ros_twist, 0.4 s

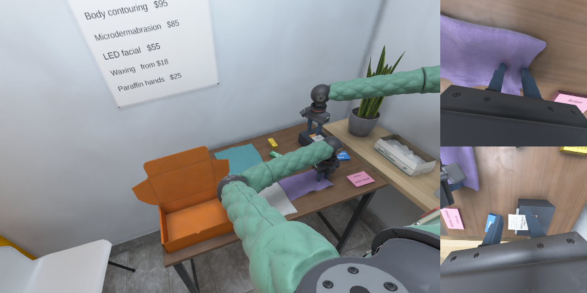R 764 -360 172, 0 0 -100, 98 18 0, 43. L 589 -296 14, 0 -1 -100, -12 -99 1, 32. Base. Camera 100 354 856, 74 -22 -64, -38 -92 -12

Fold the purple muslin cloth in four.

right_twist: {linear: {x: 0.000, y: 0.000, z: 0.000}, angular: {x: 0.00, y: 0.00, z: 0.00}}
right_gripper: {position: 0.043}
left_twist: {linear: {x: 0.000, y: 0.005, z: 0.000}, angular: {x: 0.00, y: -0.01, z: 0.00}}
left_gripper: {position: 0.021}
cmd_vel: {linear: {x: 0.000, y: 0.000}, angular: {z: 0.000}}
